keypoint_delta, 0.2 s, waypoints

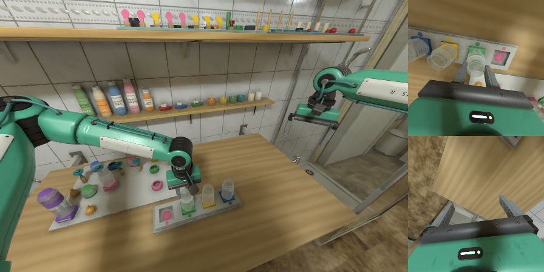R 377 291 427, 0 100 0, -87 0 49, 110. L -69 470 313, 0 100 1, -96 1 -28, 40. Base. Camera 1459, 0 55 83, 100 0 0

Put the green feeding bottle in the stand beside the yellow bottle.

R500500500 L502507503510500500489501494 B500500500
